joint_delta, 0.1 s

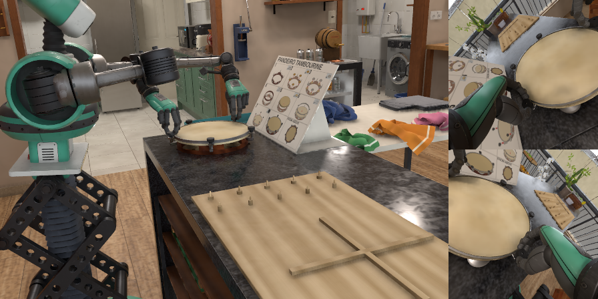R joints 102 -6 -98 100 79 -115 153, 349 85 65, 2 -2 -100, 64 -77 3, 16, tips 14 32 124, 24 61 125, 6 65 126, -10 43 56, -22 42 51. L joints 91 38 -86 55 124 -76 -73, 600 200 67, 0 -4 -100, -9 100 -4, 16, tips 16 -31 124, 24 -63 125, 6 -61 125, -10 -43 56, -22 -41 51. Torso joints 279. Base. Camera 258 -1365 444, 18 94 -30, 98 -20 -6

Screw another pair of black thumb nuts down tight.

R507473490443565491574485t502511496i499497499m500491497r500500500l501499501 L499437506391510408381485t500489497i498509497m500505498r500500500l500500500 T503 B500500500
